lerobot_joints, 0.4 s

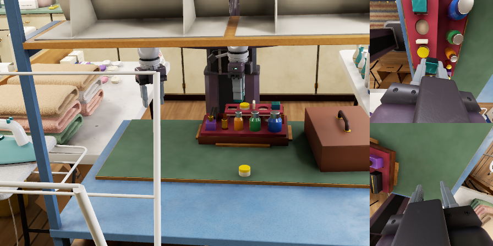R joints 4 21 56 67 0 36 -35, 467 -218 158, 0 0 -100, 52 -86 0, 45. L joints -21 31 25 107 -2 17 103, 382 65 154, 0 1 -100, 98 -17 0, 29. Torso joints 837. Base. Camera 1955 171 750, -90 -17 -40, -16 98 -6
{"right_j1.pos": 4.2, "right_j2.pos": 21.2, "right_j3.pos": 56.2, "right_j4.pos": 66.7, "right_j5.pos": 0.1, "right_j6.pos": 35.6, "right_j7.pos": -35.4, "right_grip.pos": 48, "left_j1.pos": -21.4, "left_j2.pos": 31.3, "left_j3.pos": 25.1, "left_j4.pos": 107.1, "left_j5.pos": -1.9, "left_j6.pos": 16.5, "left_j7.pos": 103.2, "left_grip.pos": 30, "t1.pos": 836.9, "forward.pos": 0.0, "left.pos": 0.0, "turn_left.pos": 0.0}

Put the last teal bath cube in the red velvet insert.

{"right_j1.pos": 4.2, "right_j2.pos": 21.2, "right_j3.pos": 56.2, "right_j4.pos": 66.7, "right_j5.pos": 0.2, "right_j6.pos": 35.5, "right_j7.pos": -35.5, "right_grip.pos": 48, "left_j1.pos": -26.5, "left_j2.pos": 33.3, "left_j3.pos": 27.4, "left_j4.pos": 107.2, "left_j5.pos": -0.8, "left_j6.pos": 12.5, "left_j7.pos": 117.3, "left_grip.pos": 28, "t1.pos": 837.0, "forward.pos": -0.2, "left.pos": 0.0, "turn_left.pos": 0.0}
